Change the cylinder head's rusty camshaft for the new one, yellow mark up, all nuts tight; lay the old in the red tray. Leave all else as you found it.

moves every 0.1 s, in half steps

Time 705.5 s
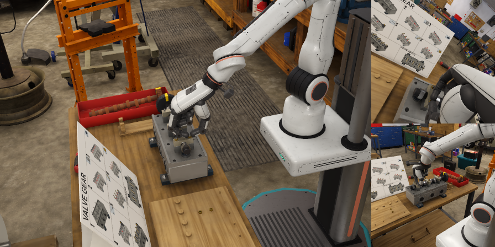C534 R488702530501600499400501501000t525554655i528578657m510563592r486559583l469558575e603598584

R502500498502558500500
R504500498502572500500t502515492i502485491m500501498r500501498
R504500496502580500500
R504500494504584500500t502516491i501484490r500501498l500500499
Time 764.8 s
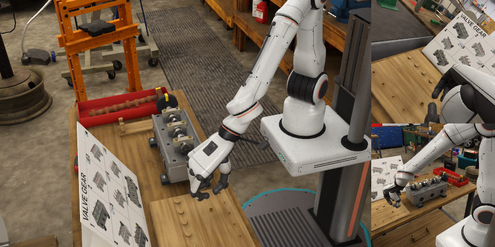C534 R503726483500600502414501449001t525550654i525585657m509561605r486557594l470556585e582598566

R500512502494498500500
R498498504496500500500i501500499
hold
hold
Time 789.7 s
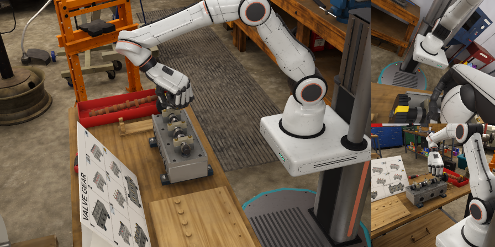C534 R476701572500600501595500470000t523555655i527573653m509562598r486558587l470557579e542612577

R502502504496592500500
R502502502496554502500
hold
R504502500498502502500
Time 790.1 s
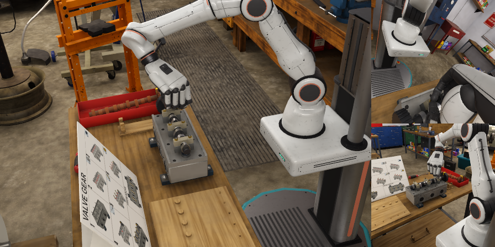C534 R476701572500600500580499440000t523554655i527573653m509562598r486558587l470557579e545611582

hold
hold
R504496500t501504498
R504490500500490500500t500501499i500500501
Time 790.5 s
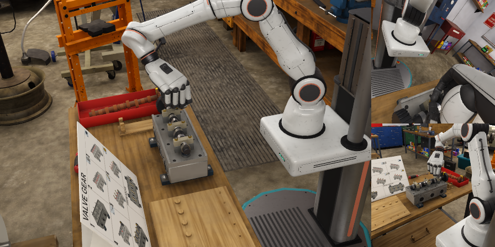C534 R476701572500600499580499440000t523554655i527573654m509562598r486558587l470557579e546611582

R504490500500456500500t500499500i500500499
R504490500500422502500t500498500i500501499
R502494500500404500500t500495500i499507500m500500503r500500502l500499502
R502494500502396498500t501496500i499508502r500500503
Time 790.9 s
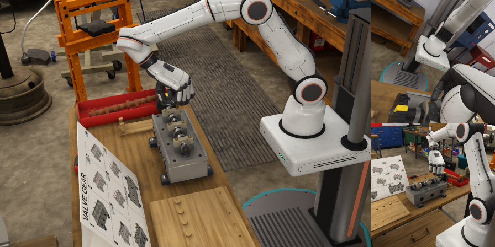C534 R476699572499600498600501495000t523551655i527577654m509562599r486558588l470557580e544612577

R504496500502394498500i499507502m500500503l500499502
R504494500502394498500i499504502m500500503r500500503l500500502
R504492502504396500500m500500503r500500503l500500502
R502492502504396500500m500500503r500500503l500500503
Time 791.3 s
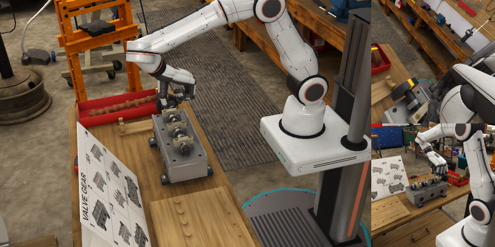C534 R477698573500600498574501568001t524550655i526583656m509562603r486558592l469556582e551608570

R502492504504396500500m500500503l501500502
R502494504502394500500r500499502
R502492504502396502500l501499501
R502492504502398502500
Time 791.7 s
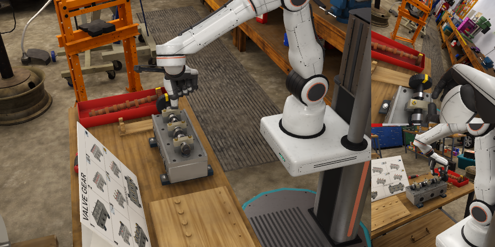C534 R477698574501600500503500600001t524550655i526583656m509562605r486557594l470556584e570600571

R502492502500402502500
R500494504500404502500
R500492504500408502500
R500492502498414502500
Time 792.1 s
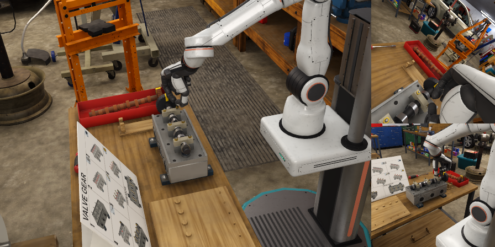C534 R477697574502600500437501578001t524550655i526583656m509562605r486557594l470555585e591597578

R500494502498420504500
R500494502498428504500
R500494502498436504500
R498494502498446504500
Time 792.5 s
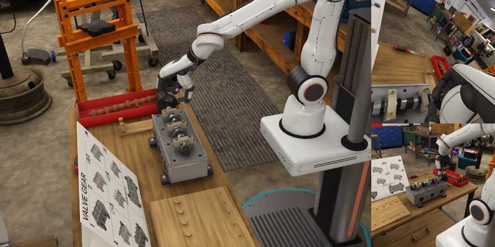C534 R476696574501600500406501535001t524550655i526583656m509562605r486557594l470555585e604597580

R498496504498452502500
R498496504498458502500
R498496504498462502500
R500496502498462502500
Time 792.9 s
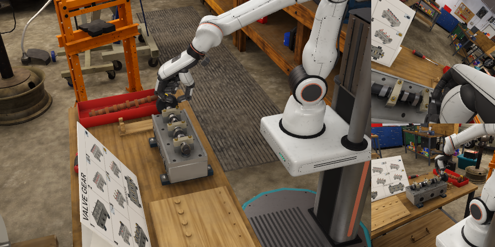C534 R476696575501600500400501504001t524550655i526583656m509562605r486557594l470555585e606598579

R498496502498462502500
R498496502498462502500
R498496500498462502500
R498496500498460500500
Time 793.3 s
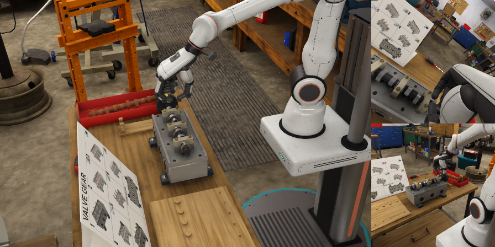C534 R475695575500600501403500475001t524550655i526583656m509562605r486557594l470555585e604597578

R498498500498456500500
R498496502498452500500
R498496500498446500500
R496496500498438500500
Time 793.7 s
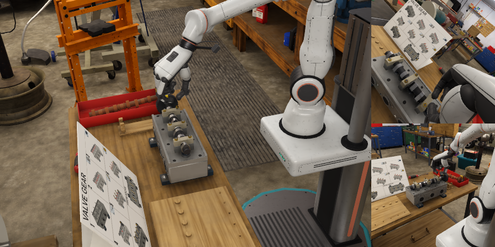C534 R475694574499600501420500440001t524550655i526583656m509562605r486557594l470555585e596597578

R496496500498428498500
R498496500498422498500
R498496500498416498500
R498498500498414498500
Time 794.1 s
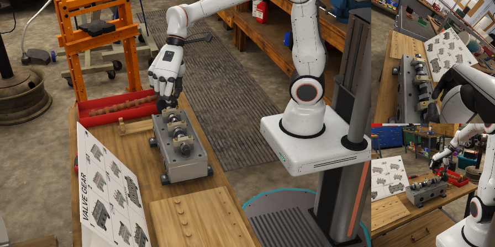C534 R474693574498600501469500405001t524550655i526583656m509562605r486557594l470555585e579598582

R498498500498442496500
hold
R502498500498498496500
hold
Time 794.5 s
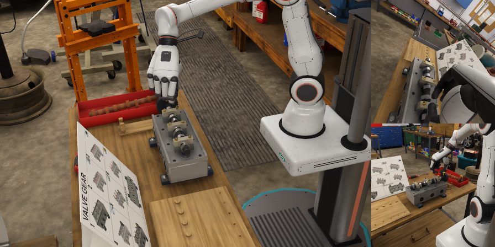C534 R474693574499600499486499401001t524550655i526583656m509562605r486557594l470555585e570600585

R502502500500504500500
R506514498500524500500
R512528496500546500500
R512530498500544500500
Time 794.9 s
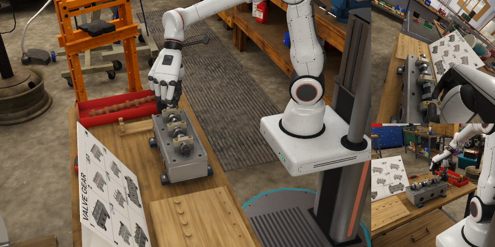C534 R475698574500600500465500406001t524550655i526583656m509562605r486557594l470555585e574599584

R508524500500530502500
R504518500500516502500
R504514500
R502508500
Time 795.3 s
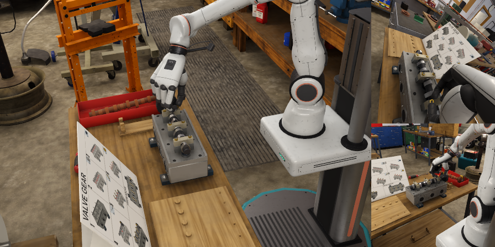C534 R476702574500600499455499411001t524550655i526583656m509562605r486557594l470555585e578598583

hold
hold
R502498500500502502500t500503499i500498500
R502498500500506500500t500506499i500495500
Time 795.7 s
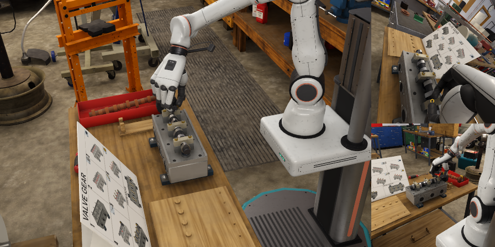C534 R476702574499600499454499411000t524551655i526583657m509562605r486557594l470555585e578598583

R502498500500512500500
R500498500500520500500t500504500i501495500
R502498500500532500500t500500499i500498499
R502500500500542500500t501502498i501497498m500500497r500501497l500501498
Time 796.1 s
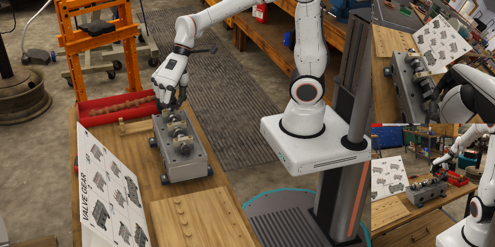C534 R476701574500600499438499422000t524553655i526579657m509562605r486557594l470555585e583597581

R502500502502554502500t501504498i501497498m500500496r500500496l500501497
R502500502502562502500m500500495r500500496l501500496
R504498500502558502500i500497499m500500496r500501496l500501497
R502498500502552502500m500500497l500501497
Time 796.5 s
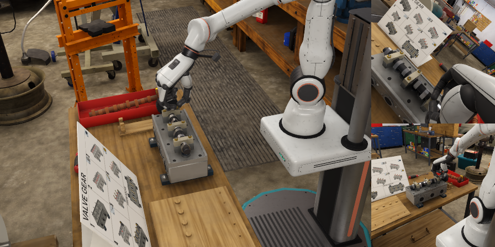C534 R476702574500600499410500455000t525555654i526579656m509562600r486558589l470556580e595597578

R502500500502546502500t500503499i500496498m500500497r500501497
R502500502502540502500
R502500502502538502500t501504498i501494497m500500497r499501497l501500498
R502500500502536500500
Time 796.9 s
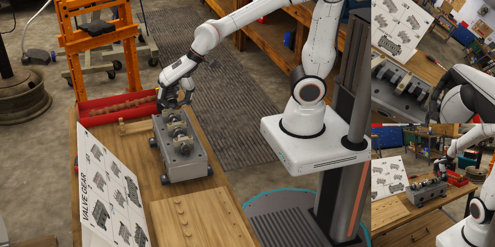C534 R476702574500600499401500485000t525555653i526579657m509562597r486559586l470557578e603597578

R502500500502534500500t501506498i502493496m500501497r499501497l500501497
R502500500502534500500
R502500500502532500500t501507498i502492496m500501497r500501497l500501498
R502500500502532500500
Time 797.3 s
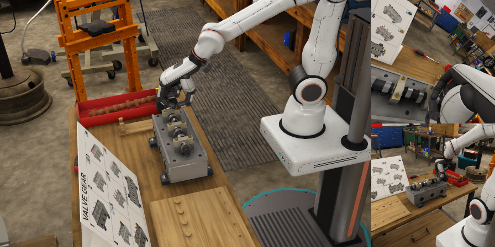C534 R477702574500600499401500511000t525556654i527579657m509563593r486559583l469558575e605598579

R502500500502536500500t501507497i501491495m500500497r500501498l501501498
R502500500502540500500t501508496i501490494m500500497r500501498
R502500500502544498500
R502500500502552498500m500501498r500501498l500500498
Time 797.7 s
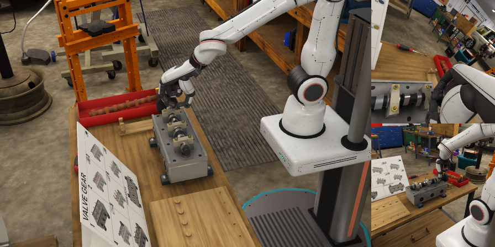C534 R477702574500600499409500542000t524556654i526579657m510563590r486560581l469559574e604597580

R504502500502564500500
R504502498502574500500
R504502498502582498500
R504502496502586496500
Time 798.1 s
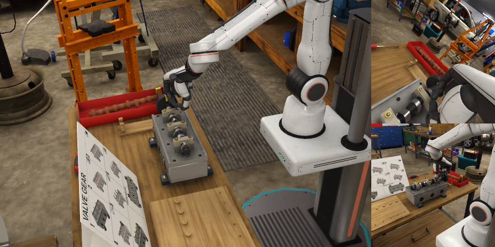C534 R477702574498600499447500585000t524556653i526579657m509564589r486561580l469559572e593597579

R504504496502588496500
R504504496500592496500
R502504494500596496500
R500504494500600496500
